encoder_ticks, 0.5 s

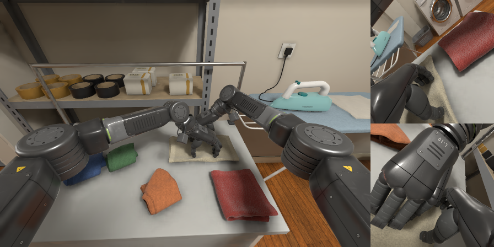R joints 99 12 -93 34 129 -76 -76, 651 -70 839, 0 2 -100, -5 100 2, 68, tips 15 4 124, 21 87 125, 4 87 125, -12 86 122, -28 87 109. L joints 98 12 -92 69 112 -56 -38, 557 -78 840, 1 -2 -100, -5 100 -2, 65, tips 15 -6 124, 21 -86 125, 4 -86 125, -13 -87 122, -27 -83 111. Torso joints 182. Base. Head 0 27. Camera 170 0 1278, 80 0 -60, 0 -100 0
3169,2184,992,2435,3513,1179,1179,68,15,4,124,21,87,125,4,87,125,-12,86,122,-28,87,109,3166,2187,1007,2832,3317,1415,1615,65,15,-6,124,21,-86,125,4,-86,125,-13,-87,122,-27,-83,111,182,0,0,2048,2047,2355

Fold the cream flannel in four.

3166,2184,992,2433,3514,1180,1176,53,15,11,124,21,78,125,4,78,125,-12,77,122,-28,77,109,3164,2188,1007,2832,3317,1415,1614,48,15,-15,124,21,-76,125,4,-77,125,-13,-77,122,-28,-90,109,181,0,0,2048,2047,2356
